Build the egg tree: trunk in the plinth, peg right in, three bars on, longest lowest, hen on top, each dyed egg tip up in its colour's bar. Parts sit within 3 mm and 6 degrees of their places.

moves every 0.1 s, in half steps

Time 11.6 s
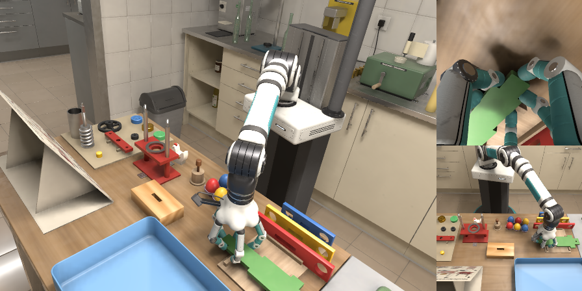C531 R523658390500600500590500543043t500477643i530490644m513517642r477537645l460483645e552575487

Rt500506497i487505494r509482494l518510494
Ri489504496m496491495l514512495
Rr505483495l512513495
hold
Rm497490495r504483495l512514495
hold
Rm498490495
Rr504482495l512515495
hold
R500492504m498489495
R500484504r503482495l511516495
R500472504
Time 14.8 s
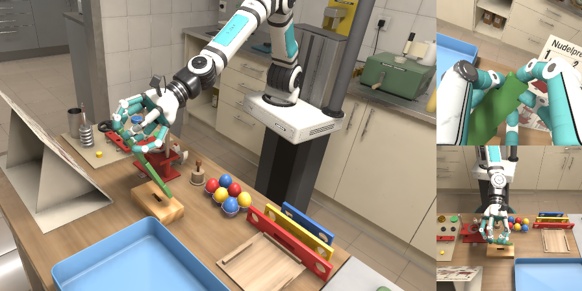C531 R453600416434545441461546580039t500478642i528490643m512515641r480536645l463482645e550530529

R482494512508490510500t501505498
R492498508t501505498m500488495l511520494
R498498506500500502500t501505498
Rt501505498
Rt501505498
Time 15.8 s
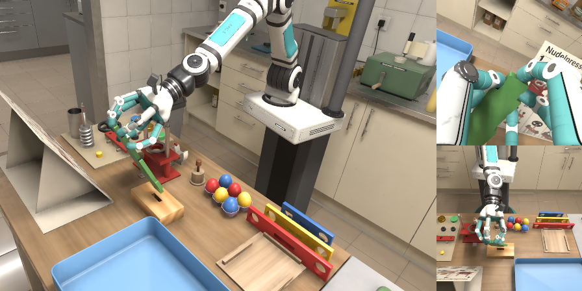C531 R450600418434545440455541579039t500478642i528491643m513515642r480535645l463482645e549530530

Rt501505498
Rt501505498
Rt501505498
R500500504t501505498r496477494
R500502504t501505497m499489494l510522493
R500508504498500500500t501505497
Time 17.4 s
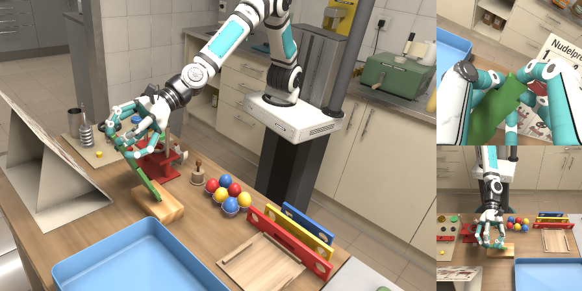C531 R449606417433543439456543579040t500478642i527491643m513515642r479536645l462483645e547532527

R506494514494502508500t501505497
R516492520492500512500t501505498
R526488522488498516500t501505498i492504497m497489495
R532490520488496520500t501504498
R536492518492496522500t501505497
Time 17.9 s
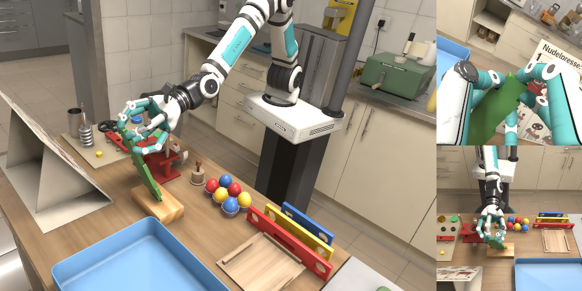C531 R454603421429529435449542575040t500478642i527491643m512516642r478535645l462482645e550530530

R540496514494498522500t501505497
R544498512494498522500t501505497i492503496m498489494r498476493
R546502514494498524500t501505498
R548506518492498526500t501505498
R546510520492500522500t501505497
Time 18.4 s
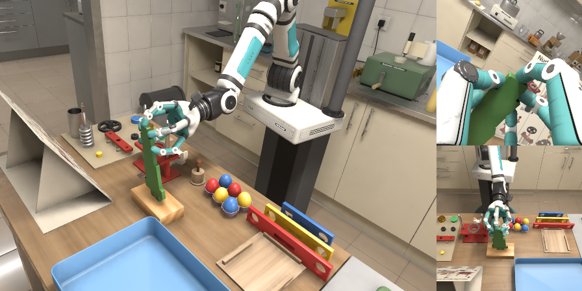C531 R467604425426509433439535572040t500478642i526491643m512515642r478535645l461482645e553529530

R536514518494500516500t501505497
R524516512496500510500t501505497
R512520508t501505498m498490495
R504516504t501505498
R502512504t501505498
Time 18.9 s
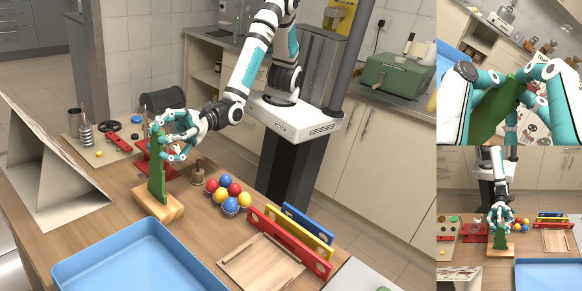C531 R471608426426503433437533571040t500478642i526491643m512515641r478536645l461482645e553530527

Rt501505497i493503497
R500502504500500500500t501505497m497491495
Rt501505497i493504497
Rt501505497
Rt501505498
R500498502500500500500t501505497
Rt501505497
Rt501505497
Rt501505498
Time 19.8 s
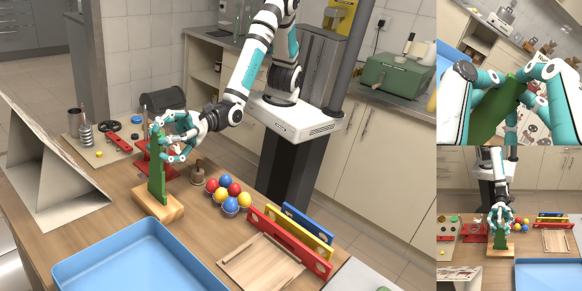C531 R471608426426503433437532571040t500477642i527491643m512516642r479536645l462482645e553531526

Rt501505498
Rt501505498
Rt501505497
Rt501505497
Rt501504498i495503497m498493496r501483495l511515495
Rt500501500i498501499m499498499r500494499l504505499
Rt500499500i501500500m500501500r499500500l499500500
Rr499500500
Rt500499500m501500500r498500500
Rt500499500i501500500m501500500r498500500l499501500
Rt500497500i503499500m502502500r497502500l497501500
Rt500488502i509497502m507510502r493505501l491501501
Rt500482503i514496502m512518503r489509501l485500501
Rt500480503i516495503m514520504r488510501l481499501
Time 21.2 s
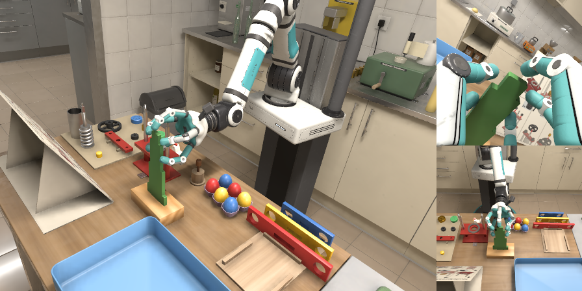C531 R471609426426503433437532571067t500462645i538487645m521528644r470543646l450481646e553531526

Rt500482502i516496502m512518503r491510501
Rt500485501i514496501m510514501r493509500l489498500
Rt500486500i513496500m509512500r494509500l491498500
Rt500489500i510497500m507510500r495507500l493498500
Rr497504500
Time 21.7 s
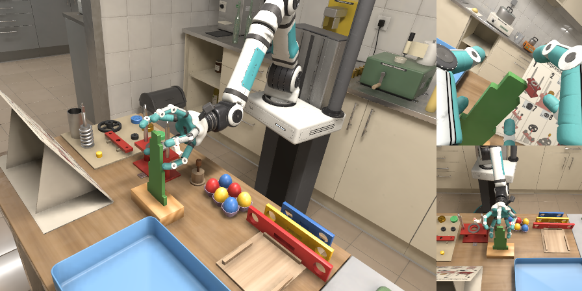C531 R471608426426503433437532571110t500440646i557482646m535548646r460556647l434478646e553531526

Rr499501500l499500500
Rr500499500l501501500
Rr501498500l502501500
Rr502497500l503501500
R504498506r502497500l503501500
R508500512r502497500l503501500
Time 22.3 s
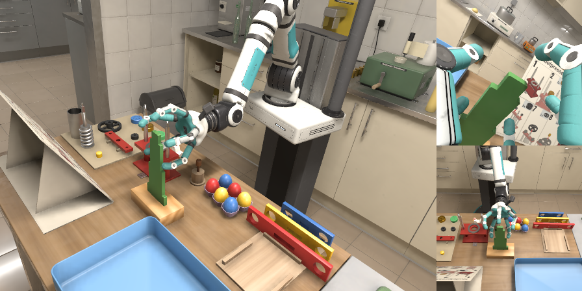C531 R471609426426503433437532571111t500438646i559481646m536550646r461554647l436479646e553531526

R516500520502500500500l503501500
R526502528504500502500r502497500l503501500
R538510538510504506500l503501500
R548520546520506512500t500501500i498500500m499498500
R558534555536510520500t500504500i495502500m497495500r502497500l505501500
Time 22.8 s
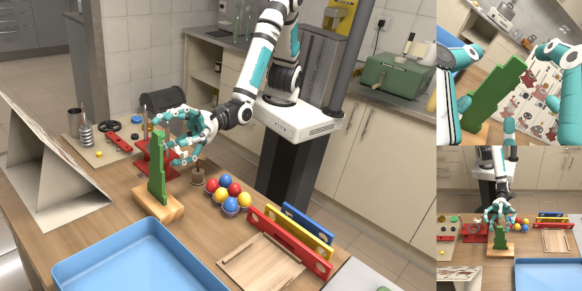C531 R479611434424505435437523574108t500438646i559481646m536550646r463551646l439480646e557528530

R565546563546512526500t500508500i491503500m495493500r504494500l507502500
R569556567554512528500t500510500i489503500m493491500r506492500l510503500
R569558567558510529500t500511500i489503500m493491500r507491500l511504500
R567558567560508529500t500511500i489504500m493490500r507490500l511504500
R561558565560508527500t500511500i489504500m493490500r507490500l511504500
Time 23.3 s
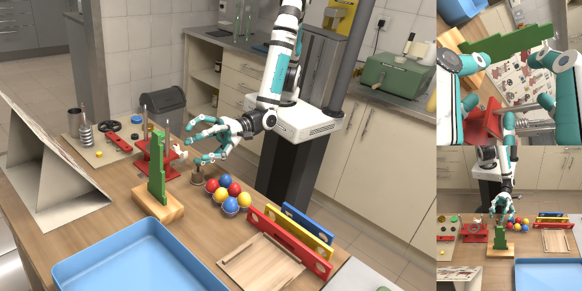C531 R496625450417513446444475579085t500450646i547485646m529540646r469543647l450484646e565527529

R553558560560506523500t500511500i489504500m493491500r507490500l511504500
R544558552558504521500t500511500i489504500m493491500r507490500l511503500
R532556542550504520500t500511500i489503500m493491500r507490500l511503500
R520550530542502518500t500507500i495501500m497496500r507491500l511503500
R506536518528502512500t500504500i495501500m497496500r503496500l504501500
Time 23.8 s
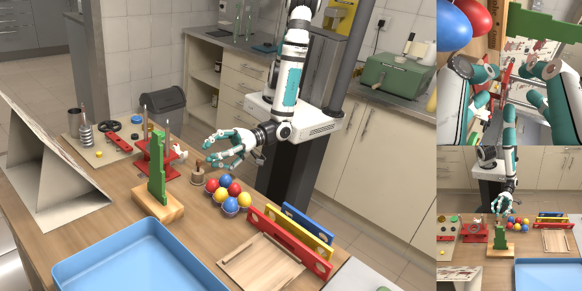C531 R508642464411520459458426553049t500468646i530490647m518526647r480527647l467489646e569531519

R498522510516502506500t500503500r503497500l504502500
R498510504i496502499m498497499r502497499l503501499
R500502502502500500500t500508498i489504496m494491496r507490496l511504496
Rt500501500i500501500m500499500r500499500l502501500
Ri502499501m501501501
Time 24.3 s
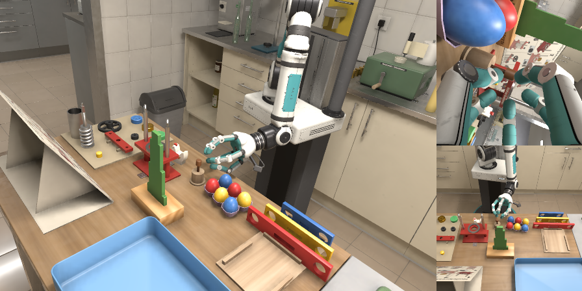C531 R508645465410521461461421547033t500474645i523493645m514520644r486519645l476492644e568533516

Rr497504502
Rl498499501
hold
R500500500
hold
hold
